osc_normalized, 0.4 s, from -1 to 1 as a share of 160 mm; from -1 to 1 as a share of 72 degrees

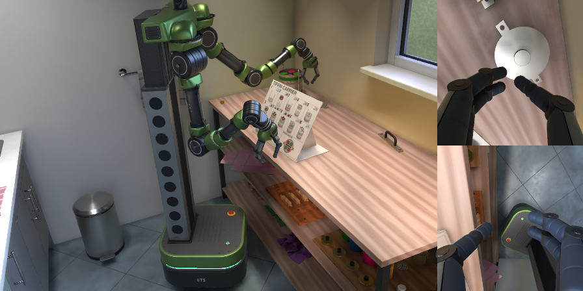R 396 -337 901, -1 -1 -100, -83 -56 1, 48, tips 0 -33 146, 12 32 146, -12 32 147. L 648 531 925, -1 0 -100, 100 -3 -1, 10, tips 0 14 145, 12 -13 147, -12 -13 147. Base. Camera 419 -1885 1762, -13 88 -45, 99 10 -9

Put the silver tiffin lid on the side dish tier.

[0.000, 0.000, 0.000, 0.000, 0.000, 0.000, 0.23, 0.000, 0.000, 0.000, 0.000, 0.000, 0.000, 0.000, 0.000, 0.000, 0.126, -0.007, -0.333, -0.003, 0.002, -0.059, 0.84, 0.000, 0.000, 0.000, 0.000, 0.000, 0.000, 0.000, 0.000, 0.000, 0.000, 0.000, 0.000]
